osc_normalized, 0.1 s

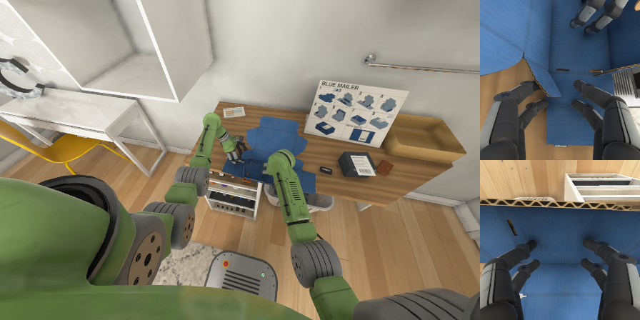R 564 -76 25, 41 1 -91, -2 100 1, 72, tips 19 -43 147, 18 44 146, -18 43 147, -18 -43 147. L 612 111 34, -1 -53 -85, -100 4 -1, 43, tips 18 28 146, 18 -31 147, -18 -28 146, -18 28 147. Base. Camera 100 -30 726, 57 17 -80, 24 -97 -3

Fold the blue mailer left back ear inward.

[0.000, 0.000, 0.000, 0.000, 0.000, 0.000, -0.51, 0.002, -0.001, 0.006, 0.000, 0.000, 0.000, 0.000, 0.000, 0.000, 0.000, 0.000, 0.000, -0.049, -0.043, 0.005, -0.008, 0.007, 0.003, 0.38, 0.000, 0.000, 0.000, 0.000, 0.008, 0.004, 0.000, 0.000, 0.000, 0.000, 0.000, 0.000, 0.000, 0.000, 0.000]
